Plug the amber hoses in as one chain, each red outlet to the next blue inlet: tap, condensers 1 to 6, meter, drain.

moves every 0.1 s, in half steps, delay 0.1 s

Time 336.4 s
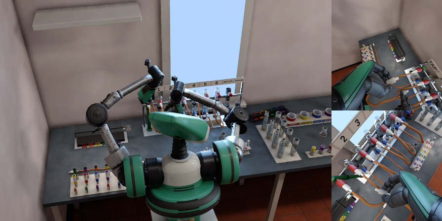C538 R495812643430570511569564534009t514534624i523558626m506559625r490543556l478542551e586796610 L478780628530585543589459519009t513466624i524442626m506442625r490458556l478459551e426750561

R490488502515496496500 L506520501492502508500
L503510499
hold
R500500500 L500498500500500500500
hold
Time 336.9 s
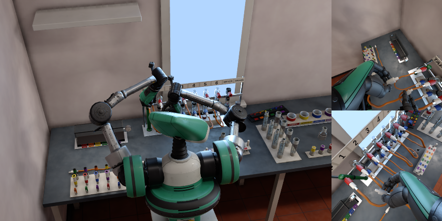C538 R494810643431571515570560539009t513534624i524557626m506559625r490543556l478542551e585794610 L479783629527588540591463520009t513466624i524442626m506442625r490458556l478459551e427750562

hold
hold
hold
B501497499
B502489498
R502498501500498500500 B503477496
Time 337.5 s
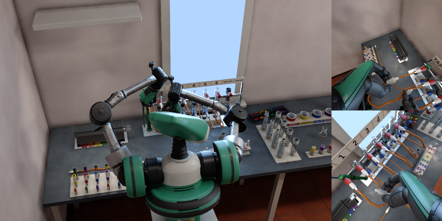C538 R495810644431571515570560539009t513534624i524557626m506559625r490543556l478542551e586794610 L480783629528587540591462520009t513466624i524442626m506442625r490458556l478459551e429750563

B505466494
B506456491
B507448489
Rt506522492i497485494 B508442488
B509437487
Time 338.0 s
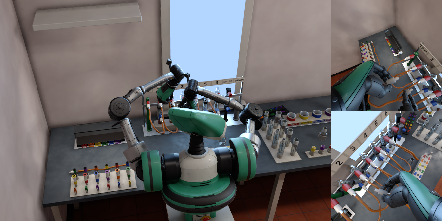C538 R523810652432571517571560537009t514534624i524557626m506559625r490543556l478542551e612794615 L507783638529588539591463517009t513466624i524442626m506442625r490458556l478459551e454750574

B509433487
B510431486
B510432486
B509434486
B508437488
